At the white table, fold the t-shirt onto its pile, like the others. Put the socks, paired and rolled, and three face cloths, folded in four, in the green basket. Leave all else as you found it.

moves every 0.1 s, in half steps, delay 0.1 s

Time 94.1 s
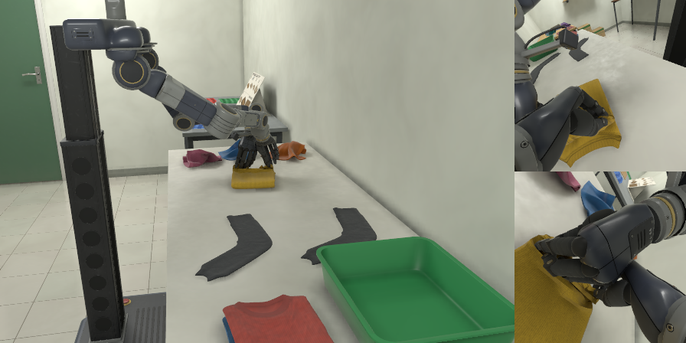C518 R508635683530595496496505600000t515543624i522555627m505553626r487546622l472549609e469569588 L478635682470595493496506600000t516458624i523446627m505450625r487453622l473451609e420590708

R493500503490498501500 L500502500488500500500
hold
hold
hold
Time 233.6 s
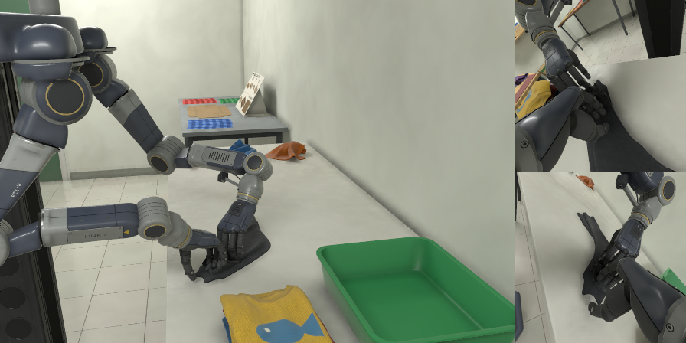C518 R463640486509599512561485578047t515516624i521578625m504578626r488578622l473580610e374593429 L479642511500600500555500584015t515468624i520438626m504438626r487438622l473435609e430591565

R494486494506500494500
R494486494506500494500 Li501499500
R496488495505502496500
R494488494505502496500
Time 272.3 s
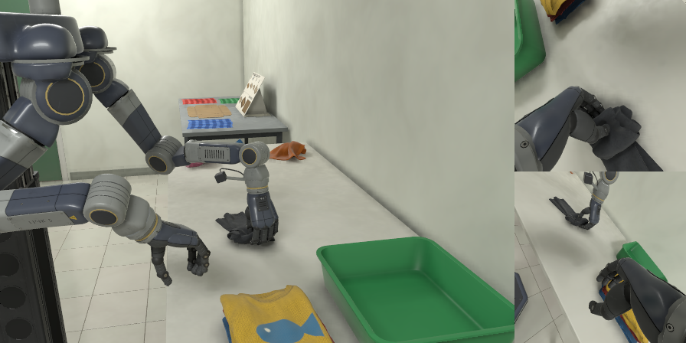C518 R458617444507600506574491567041t515519624i521575625m504575625r488576622l473578610e362582422 L493642532482589542465455582016t516470625i521438625m504441625r488440622l473436609e428591568

Li500505500m500505500r500506500l500505500
Lt500494500i500505500m500506500r500506500l500505500
Lt500492499i500506500m500507499r500506499l500505500
Lt500495499i500506500m500507499r500506499l500505500
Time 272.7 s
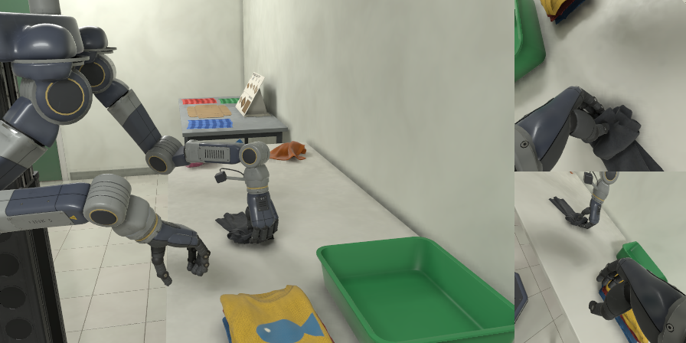C518 R458617444507600506574491567041t515519624i521575625m504575625r488576622l473578610e362582422 L493642532482589542465454582009t515468626i521442626m504446626r488447622l473443609e428591568

Li500507500m500507499r500505499l500505500
Li500508498r500503500l500505500
Lt500492498m500503498l500504500
L498498503t501483496i499507498m501505497l500503500
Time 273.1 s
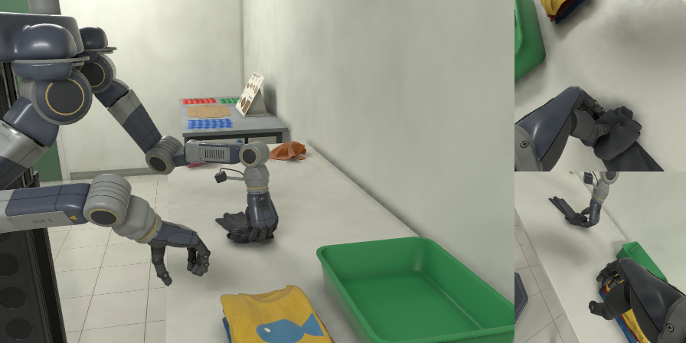C518 R458617444507600506574491567041t515519624i521575625m504575625r488576622l473578610e362582422 L493642532482589542465454582007t515471626i521448626m503450627r488452622l473449609e428591568

L496492507492500497500t502475492i499510496m501507496
L494486510485500493500t503470489i498514494m501509495
L491484513483498494500
L491482513481498493500
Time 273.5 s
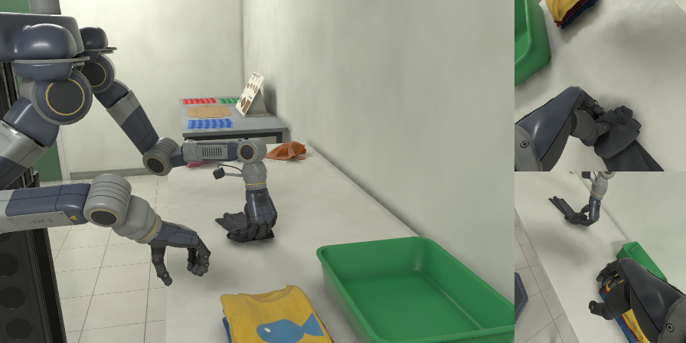C518 R458617444507600506574491567041t515519624i521575625m504575625r488576622l473578610e362582422 L493640533485592537464460584004t515468626i521448626m503449627r487452622l473451609e426593569

L491482513481498493500
L491482513481498493500
L491484518480500490500
L489486521479500489500
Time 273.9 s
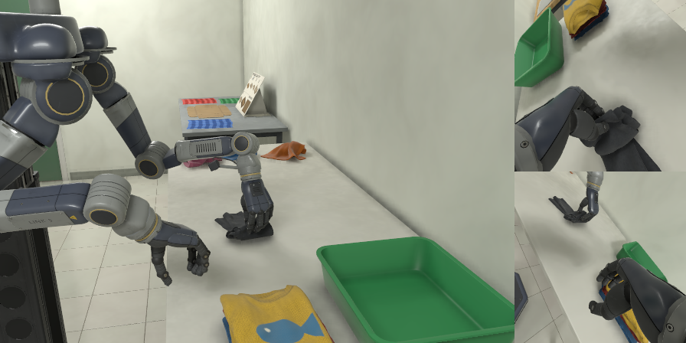C518 R458617444507600506574491567041t515519624i521575625m504575625r488576622l473578610e362582422 L491636536490597521461477589004t514467625i520447626m503449627r487452622l473451609e419596571

L488486523476498489500
L487486525476498489500t503472490
L485488524476498489500
L485488524476498489500
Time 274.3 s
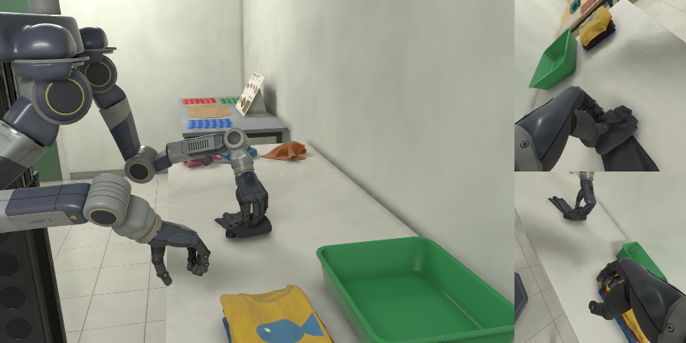C518 R458617444507600506574491567041t515519624i521575625m504575625r488576622l473578610e362582422 L489633540499600503458497591004t514467625i520447626m503449627r487452622l473451609e410600571

L492492516484498492500
L496498507
hold
hold
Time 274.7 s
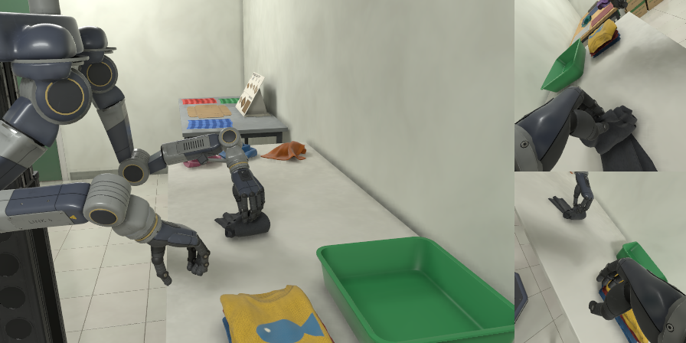C518 R458617444507600506574491567041t515519624i521575625m504575625r488576622l473578610e362582422 L488632543503600493458507590004t515466625i520446626m503449627r487452622l473451609e405601570

hold
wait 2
L497500498
hold
hold
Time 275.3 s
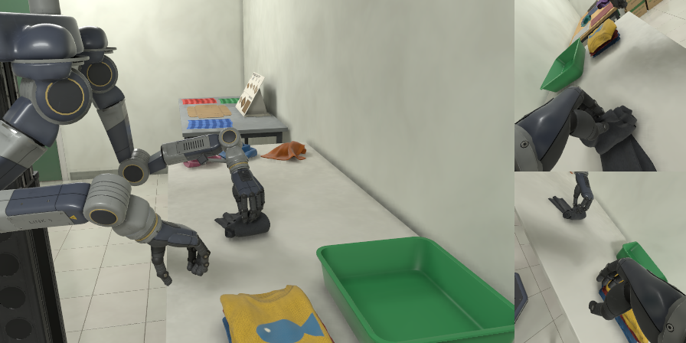C518 R458617444507600506574491567041t515519624i521575625m504575625r488576622l473578610e362582422 L488632542503600494458507590004t515466625i520446626m503449627r487452622l473451609e405601570

hold
hold
L495492508494500498500
L493486515490498496500
L492484516489496495500
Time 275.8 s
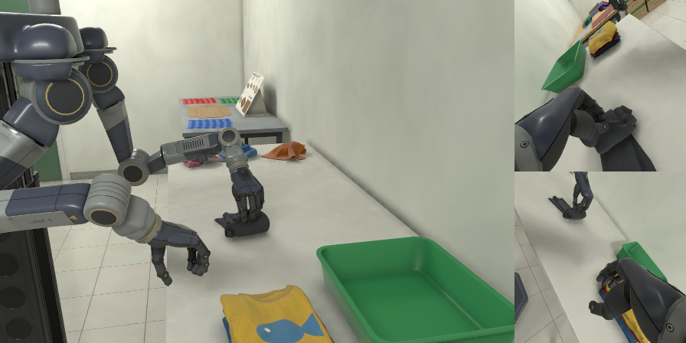C518 R458617444507600506574491567041t515519624i521575625m504575625r488576622l473578610e362582422 L488632543504600492458509590004t515466625i520446626m503449627r487452622l473451609e404601570

L490484515490498494500m502510495
L490484515490498494500
L491486518489498495500
L487492525481498493500
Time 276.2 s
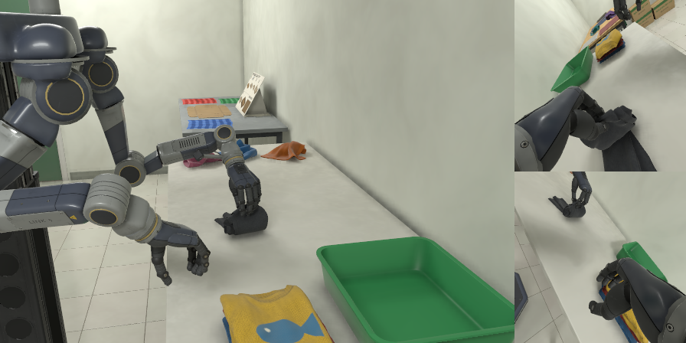C518 R458617444507600506574491567041t515519624i521575625m504575625r488576622l473578610e362582422 L486628546509598483456519588004t515466625i520446626m503448627r487452622l473451609e401602569

L482498531477496488500
L480502535475496487500
L481506533475498487500
L486512526479500489500
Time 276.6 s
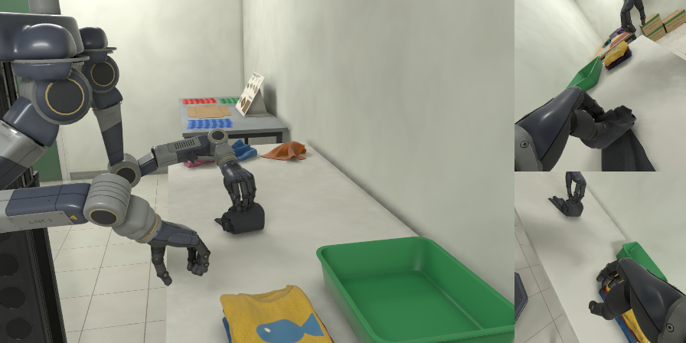C518 R458617444507600506574491567041t515519624i521575625m504575625r488576622l473578610e362582422 L483627552518593467457538582004t515466625i520446626m504448627r487452622l473451609e397603567

L489518521484500492500
L491522518485498493500
L491522518485498493500
L489522517485498493500
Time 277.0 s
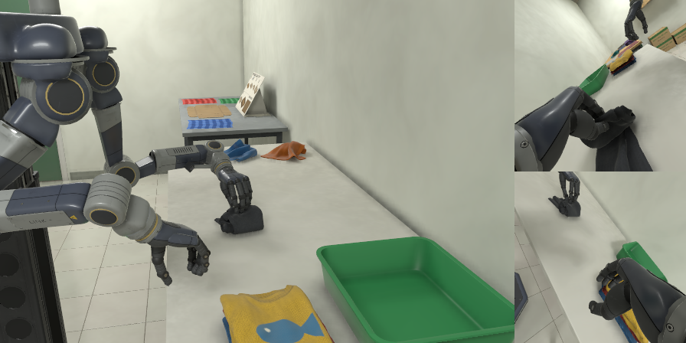C518 R458617444507600506574491567041t515519624i521575625m504575625r488576622l473578610e362582422 L481631557524586455459551576003t515466625i520446626m504448627r487452622l473451609e395604566

L490520515487498491500
L494512510
L497502505498500499500
hold
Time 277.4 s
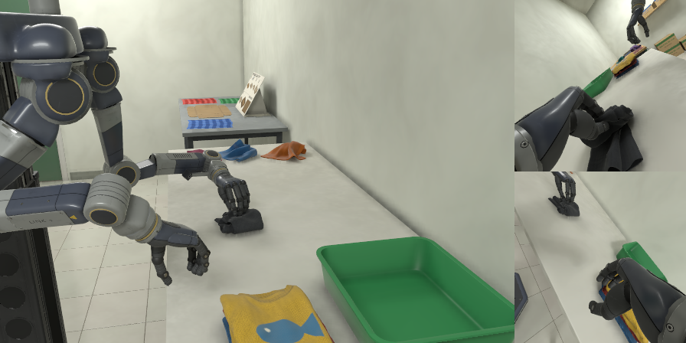C518 R458617444507600506574491567041t515519624i521575625m504575625r488576622l473578610e362582422 L480635559528581449461559571003t515466625i520446626m504448627r487452622l473451609e395603566

hold
hold
L497500501505500503500t502476491i500513495m501508495r500499500l499498500
L497500501511500505500t501490496i501501498m500497498r499492500l498492501
L497500501511500505500t500508499i501485501m500483499r499481501l499480501
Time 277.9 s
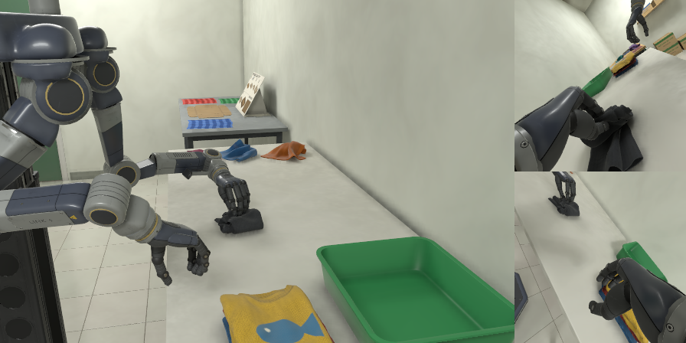C518 R458617444507600506574491567041t515519624i521575625m504575625r488576622l473578610e362582422 L480635560527583451460556573004t515466625i520446626m504447627r487450623l472450609e395603567

L496498502510498506500t500516500i501485499m500480499r500476499l500477500
L496500502512498508500t500519499i500481498m501482498r501481499
L497500501513500506500t500511500i500489499m501491499r501491499l501491499
L497500501513500506500t500503500i500495500l501495499
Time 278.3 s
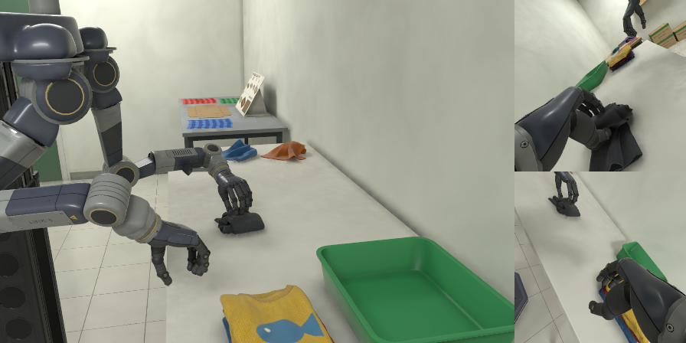C518 R458617444507600506574491567041t515519624i521575625m504575625r488576622l473578610e362582422 L479635560523587458457548576035t515478625i521430626m504428626r487427622l472428610e394604566

L496500502512500508500
L494498506515500510500
L493498507520500510500
L492498509520498510500
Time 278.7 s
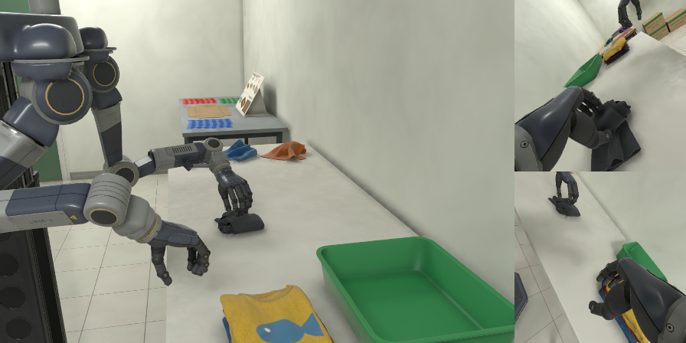C518 R458617444507600506574491567041t515519624i521575625m504575625r488576622l473578610e362582422 L479635562517594469454535582042t515482625i521425626m504424625r487425622l473423609e394604566

L492498509521498511500
L492498509521498511500
L494498510519498512500
L496498507512500508500
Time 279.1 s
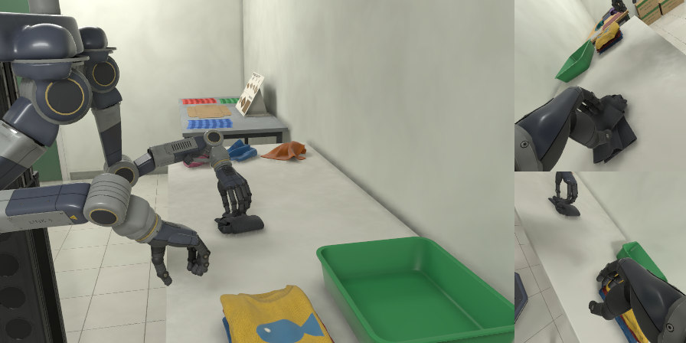C518 R458617444507600506574491567041t515519624i521575625m504575625r488576622l473578610e362582422 L477635564509598485451518585042t515482625i521425626m504424625r487425622l473423609e394604566

hold
hold
hold
L499486497508498505500t500508500i500493500m500493500r500492500l500493500
L502472494518498509500t500512500i500488500m500488500r500487500l500487500
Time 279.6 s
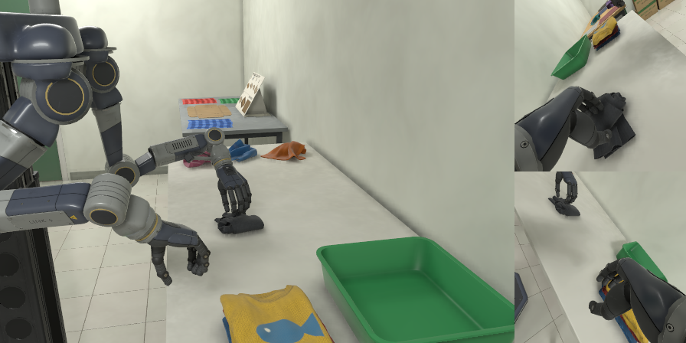C518 R458617444507600506574491567041t515519624i521575625m504575625r488576622l473578610e362582422 L477635565507599488451514586042t515482625i521425626m504424625r487425622l473423609e395603567

L503466492521498511500
L505466489520498513500e521492523
L511470479520498513500
L517476466520500513500
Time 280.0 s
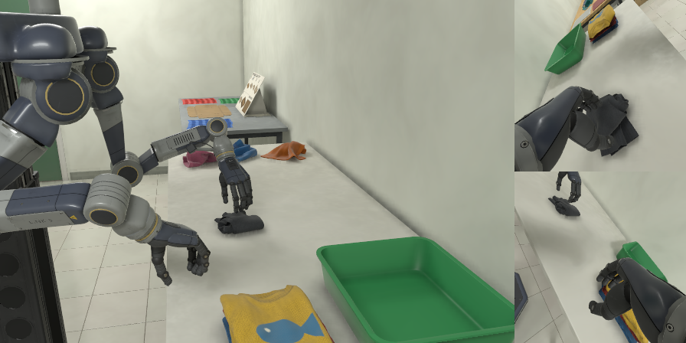C518 R458617444507600506574491567041t515519624i521575625m504575625r488576622l473578610e362582422 L477629564498600503449497586065t515493625i521413626m504413625r487412622l472410609e399602570

L520478458520500513500
L517478461520500510500
L511486476513500506500
hold
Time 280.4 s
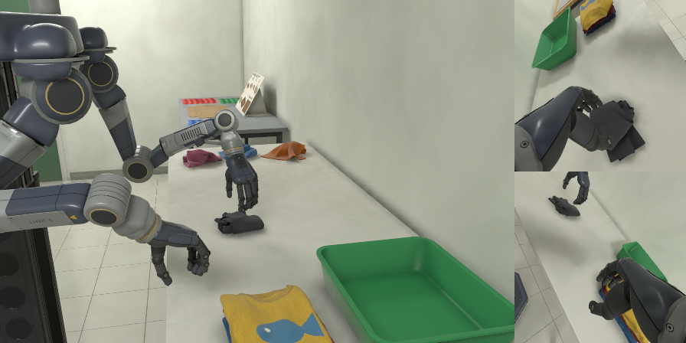C518 R458617444507600506574491567041t515519624i521575625m504575625r488576622l473578610e362582422 L481624557490598517449480584065t515493625i521413626m504413625r487412622l473410609e408599574

hold
hold
hold
L503512492507502504500
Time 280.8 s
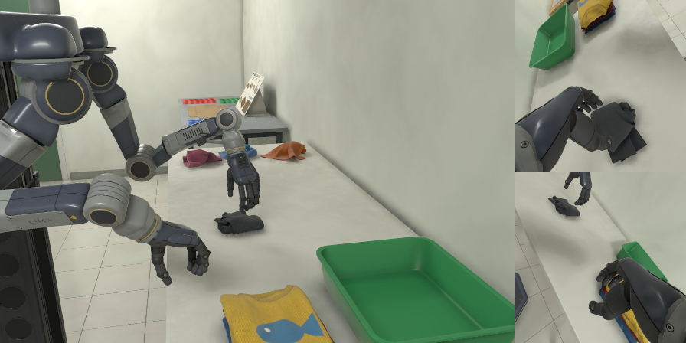C518 R458617444507600506574491567041t515519624i521575625m504575625r488576622l473578610e362582422 L482623555488597521450476583065t515493625i521413626m504413625r487412622l473410609e409599574

L505526482515504510500
L505532477517504511500
L504532479517502511500
L504530479517502511500
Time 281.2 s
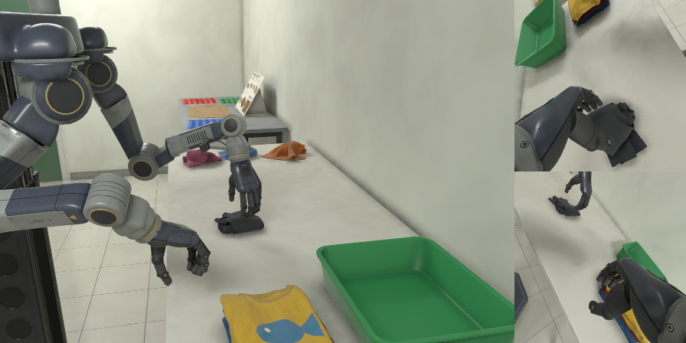C518 R458617444507600506574491567041t515519624i521575625m504575625r488576622l473578610e362582422 L483628553483594530453466582065t515493625i521413626m504413625r487412622l473410609e412598574

L505530482518504509500
L502526489
L497522498
L496518502500500500500
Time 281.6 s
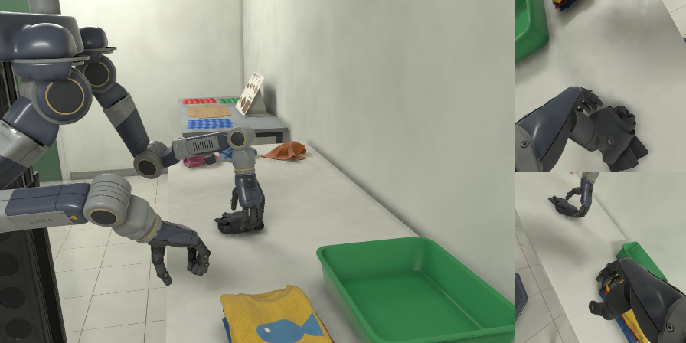C518 R458617444507600506574491567041t515519624i521575625m504575625r488576622l473578610e362582422 L484635549477588541457453578065t515493625i521413626m504413625r487412622l473410609e417596573

L498518503
hold
L497502501
hold
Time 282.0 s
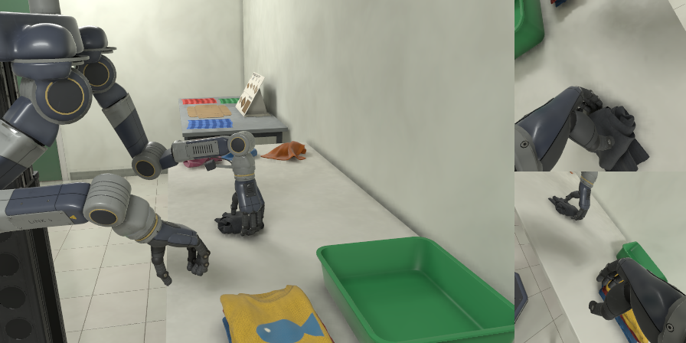C518 R458617444507600506574491567041t515519624i521575625m504575625r488576622l473578610e362582422 L483638550477588541458453577065t515493625i521413626m504413625r487412622l473410609e416597572

hold
hold
hold
L499498502
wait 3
L498500503t500495500i500504500m500505500r500505500l500504500
L498502503
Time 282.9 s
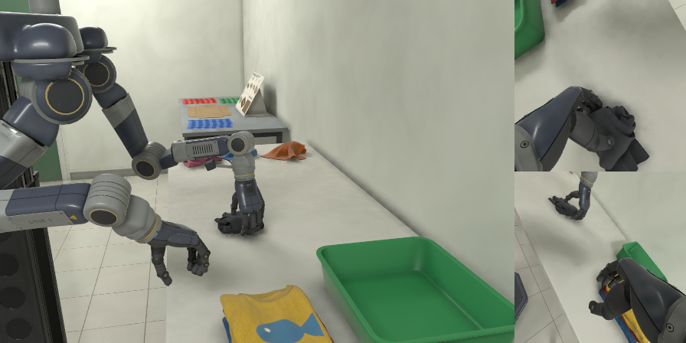C518 R458617444507600506574491567041t515519624i521575625m504575625r488576622l473578610e362582422 L483638550477588541458453578065t515493625i521413626m504413625r487412622l473410609e416597572

L495504504i500504500m500505500r500505500l500504500
L495504504t500496500i500504500m500505500r500505500l500505500
L497502505t500496500i500505500m500505500r500505500l500506500
L497502505i500505500m500505500r500505500l500505500
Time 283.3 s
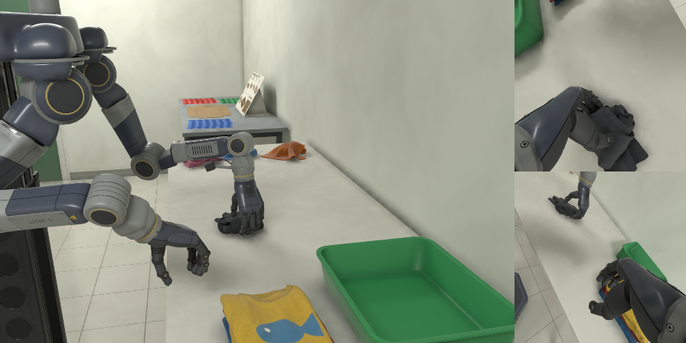C518 R458617444507600506574491567041t515519624i521575625m504575625r488576622l473578610e362582422 L483639550477588541458453578053t515488625i521419626m504420625r487419622l473417609e415597572

L495504504t500496500i500505500m500505500r500505500l500505500
L495504504t500496500i500505500m500505500r500505500l500505500
L495502504t500496500i500505500m500505500r500506500l500505500
L495502504t500495500i500506500m499505500r500506500l500505500
